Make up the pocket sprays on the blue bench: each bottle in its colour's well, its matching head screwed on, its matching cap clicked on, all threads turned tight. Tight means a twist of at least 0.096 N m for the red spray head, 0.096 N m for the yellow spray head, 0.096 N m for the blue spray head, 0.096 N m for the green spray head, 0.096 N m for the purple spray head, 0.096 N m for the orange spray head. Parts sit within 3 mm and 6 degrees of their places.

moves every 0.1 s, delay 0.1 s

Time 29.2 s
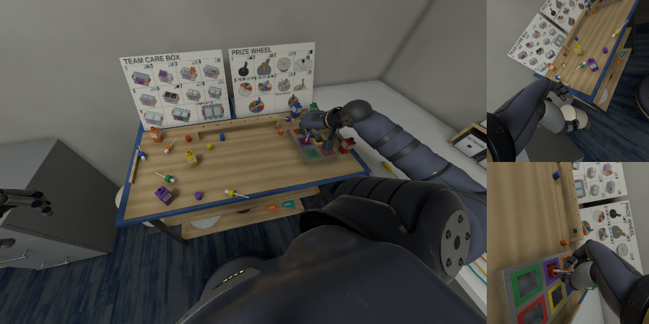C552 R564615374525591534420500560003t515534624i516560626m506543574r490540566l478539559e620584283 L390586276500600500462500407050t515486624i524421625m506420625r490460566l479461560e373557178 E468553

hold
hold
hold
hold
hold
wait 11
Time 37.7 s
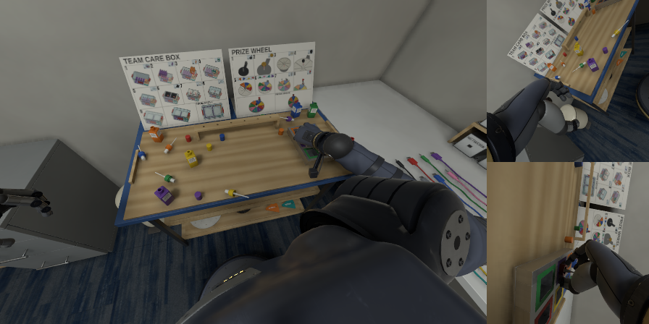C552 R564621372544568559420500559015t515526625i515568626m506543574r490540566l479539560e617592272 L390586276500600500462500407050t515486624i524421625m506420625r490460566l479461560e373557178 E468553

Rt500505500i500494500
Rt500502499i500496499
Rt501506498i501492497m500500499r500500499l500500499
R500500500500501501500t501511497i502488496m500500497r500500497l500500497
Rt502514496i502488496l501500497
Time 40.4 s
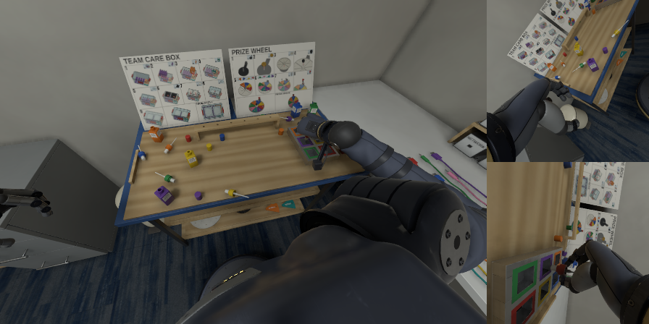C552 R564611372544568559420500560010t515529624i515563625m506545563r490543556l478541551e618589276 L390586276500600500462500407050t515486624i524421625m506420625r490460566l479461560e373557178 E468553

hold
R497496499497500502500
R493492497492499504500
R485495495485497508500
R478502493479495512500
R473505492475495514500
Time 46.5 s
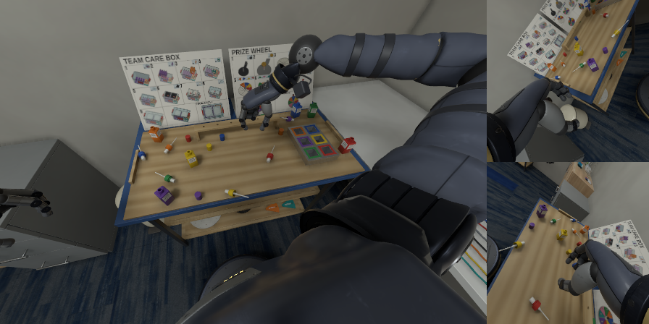C552 R508586352500600500400500504021t515521624i515572625m507543574r490541566l479539560e604530321 L390586276500600500462500407050t515486624i524421625m506420625r490460566l479461560e373557179 E468553

Rt500472500i504524500m498542547
Rt500475497i506522497m500554537
Ri505512497m502548516
Rm502527501
Ri502503499m501511499
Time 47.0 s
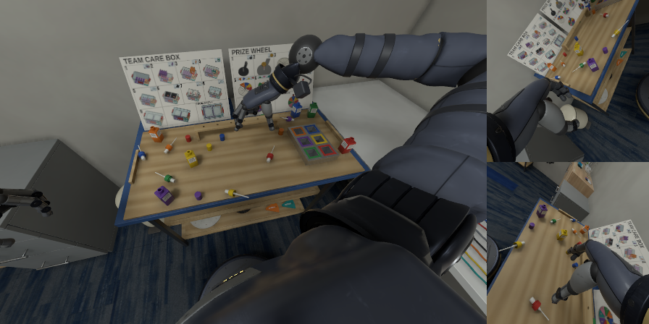C552 R508586352500600500400500504094t515490624i522603625m505595627r490541566l479539560e604530321 L390586276500600500462500407050t515486624i524421625m506420625r490460566l479461560e373557178 E468553

hold
hold
R501500500
R503499501500501500500
R505499502500502500500e504500496
R506499503500502500500e504500496
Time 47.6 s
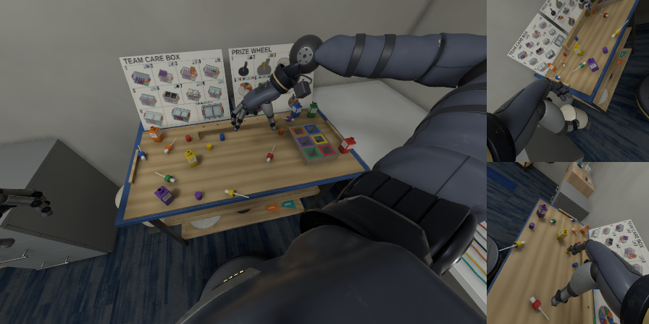C552 R508586352500600500400500505096t515488623i524605624m506606626r490541566l479539560e605531321 L390586276500600500462500407050t515486624i524421625m506420625r490460566l479461560e373557178 E468553

R508499503500502500500e505502495
R510499503500503500500e506505494
R510499504500504500500e508506493
R511499504500504500500e508507493
R511499503500503501500e508507492
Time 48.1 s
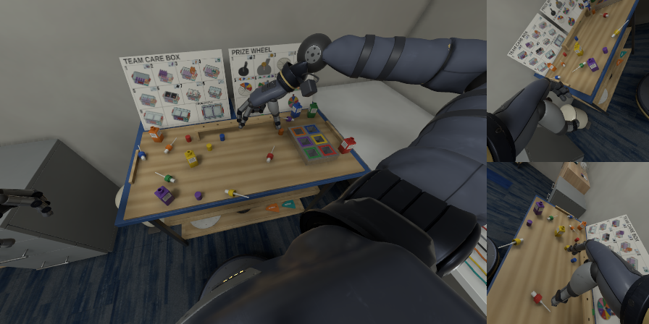C552 R513585354499600500400499510096t515488623i524605624m506606626r490541566l479539560e608533318 L390586276500600500462500407050t515486624i524421625m506420625r490460566l479461560e373557178 E468553

R510500503500503501500e508510493
R509501502500503501500e507512494
R508501502499503501500e506511495
R507501501499503501500e505513496
R505502500499502501500e505515497
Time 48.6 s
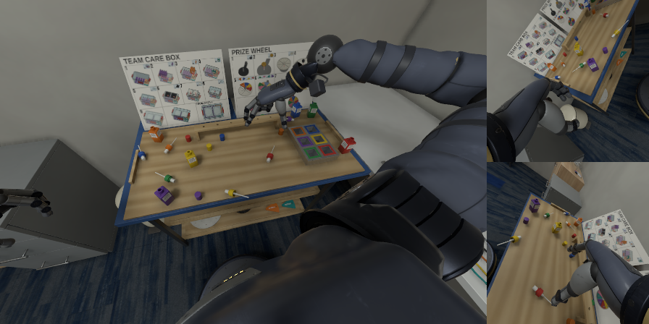C552 R518585355497600499401497516096t515488623i524605624m506606626r490541566l479539560e612539314 L390586276500600500462500407050t515486624i524421625m506420625r490460566l479461560e373557178 E468553

R502503499499501502500e503517499
R500503499e500516502
R498502498499500501500e500515503
R496502497498499501500e498515506
R494502498499498501500e496514508
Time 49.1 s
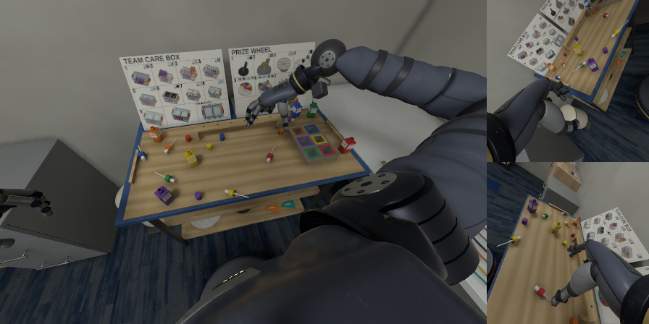C552 R519587355494600497402495518096t515488623i524605624m506606626r490541566l479539560e613547314 L390586276500600500462500407050t515486624i524421625m506420625r490460566l479461560e373557178 E468553

R492502497500497500500
R491501497500497500500
R491500497500497499500
R491499497500497499500
R491499497501497499500e493506510
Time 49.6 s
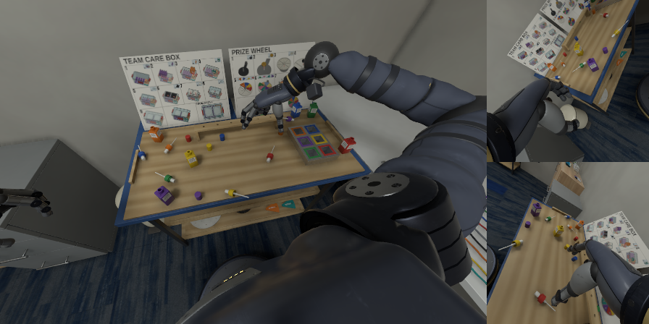C552 R514587353494600496401495513096t515488623i524605624m506606626r490541566l479539560e610554318 L390586276500600500462500407050t515486624i524421625m506420625r490460566l479461560e373557179 E468553

R491499497501497499500e494498509
R491498498502497499500e494492507 Le499498499
R492498498501497498500e494494507 Le499500500
R494498498501498498500e495497507 L500500500500501500500
R495499499501498498500e495499506 Le499501501
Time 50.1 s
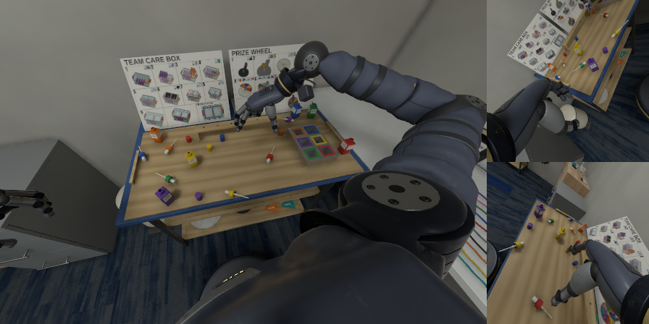C552 R510588352497600498400497507096t515488623i524605624m506606626r490541566l479539560e607555323 L390587276500600500462500407050t515486624i524421625m506420625r490460566l479461560e373558178 E468553

R496499499501498499500
R497498499501498499500
R498499499501499499500
R499499500
hold
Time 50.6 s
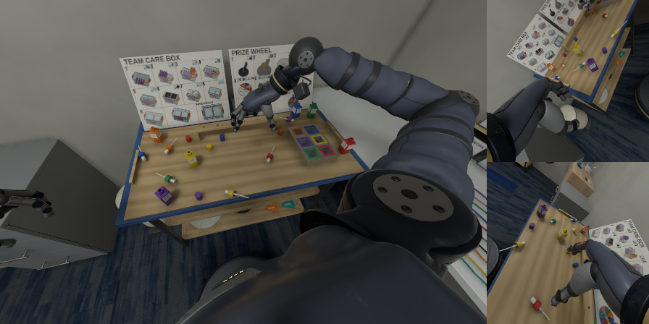C552 R508587351500600500400500504096t515488623i524605624m506606626r490541566l479539560e604555325 L390587276500600500461500408050t515486624i524421625m506420625r490460566l479461560e373557179 E468553

hold
hold
B500500497
B500500492
R500500500 B500500484
B500500477
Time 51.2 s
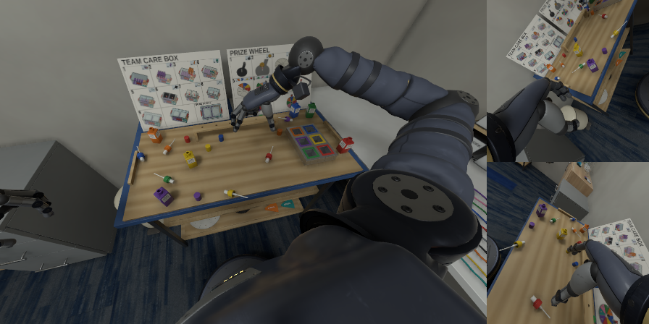C552 R508587352500600500400500505096t515488623i524605624m506606626r490541566l479539560e604555326 L390587276500600500461500408050t515486624i524421625m506420625r490460566l479461560e373557178 E468553

R501500500 L501499501 B500500470
B500500465
R501500500 B500500459
B500500453
B500500446
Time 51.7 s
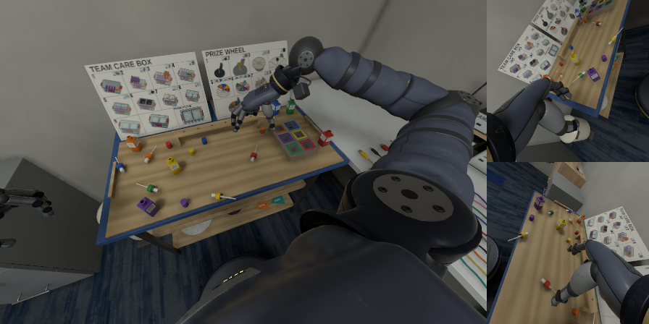C552 R508587351500600500400500505096t515488623i524605624m506606626r490541566l479539560e603555327 L390586277500600500461500408050t515486624i524421625m506420625r490460566l479461560e373558176 E468553

B500500441
R501500500 L501500501 B500500437
B500500433
B500500428
B500500425
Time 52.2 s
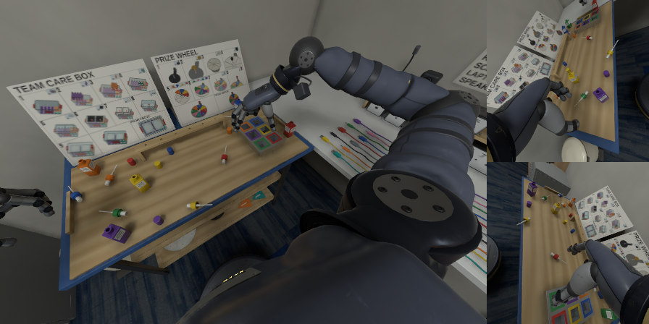C552 R508587351500600500400500505096t515488623i524605624m506606626r490541566l479539560e602555328 L390586277500600500461500408050t515486624i524421625m506420625r490460566l479461560e374558175 E468553

B500500422
B500500419
B500500416
R501500500 B500500415
B500500414
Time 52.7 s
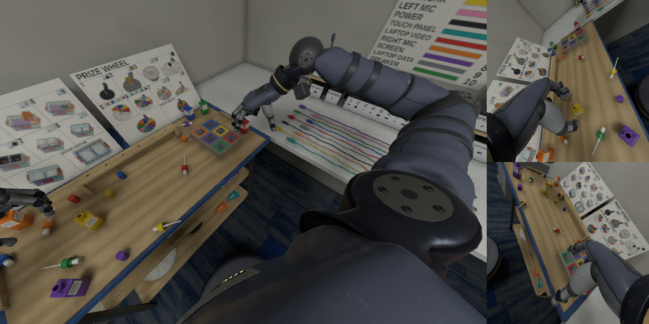C552 R508587351500600500400500505096t515488623i524605624m506606626r490541566l479539560e601555328 L390586277500600500461500408050t515486624i524421625m506420625r490460566l479461560e374558175 E468553

B500500413
B500500413
B500500413
B500500414
B500500416
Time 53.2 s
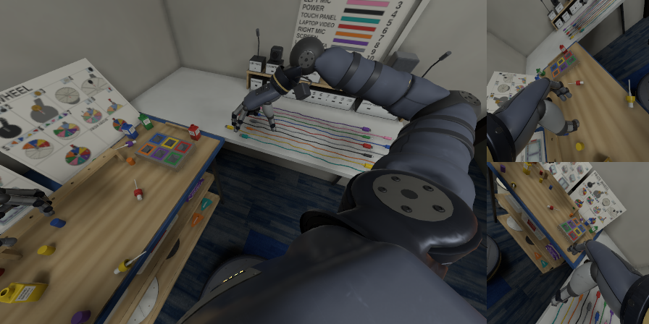C552 R508587352500600500400500505096t515488623i524605624m506606626r490541566l479539560e601555328 L390586277500600500461500408050t515486624i524421625m506420625r490460566l479461560e374558175 E468553

B500500418
B500500421
B500500424
B500500428
B500500432
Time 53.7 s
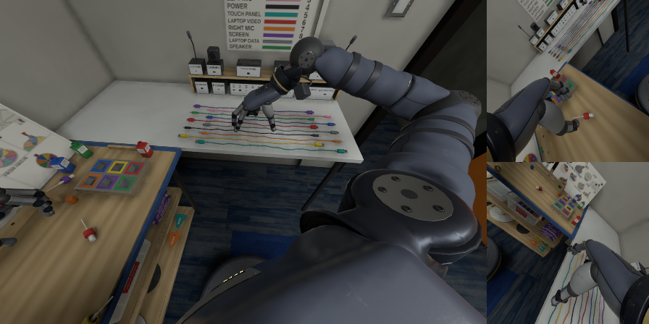C552 R508587351500600500400500505096t515488623i524605624m506606626r490541566l479539560e602555327 L390586277500600500461500408050t515486624i524421625m506420625r490460566l479461560e374558175 E468553

B500500436
B500500441
R499499500 B500500446
B500500452
L500500499 B500500458
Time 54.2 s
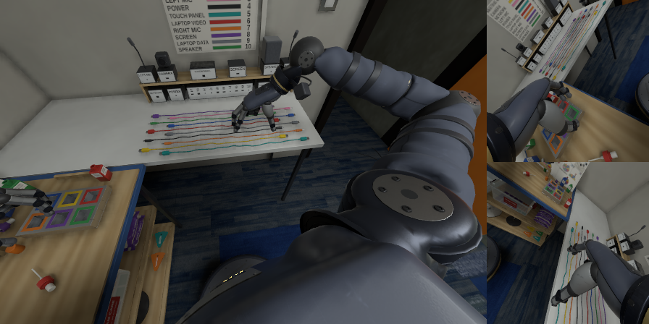C552 R508587352500600500400500504096t515488623i524605624m506606626r490541566l479539560e603555327 L390586277500600500461500408050t515486624i524421625m506420625r490460566l479461560e373558177 E468553

B500500464
R499500499 B500500470
B500500477
L499500499 B500500484
R499500500 B500500490
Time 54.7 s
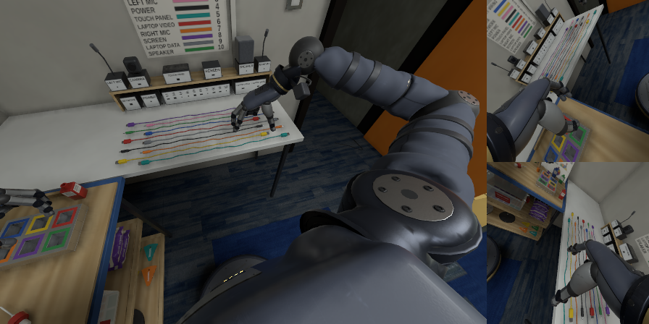C552 R508587351500600500400500505096t515488623i524605624m506606626r490541566l479539560e604555326 L390586277500600500461500408050t515486624i524421625m506420625r490460566l479461560e373558178 E468553

B502500496
B510500500
B524500501
B539500500
B551500500
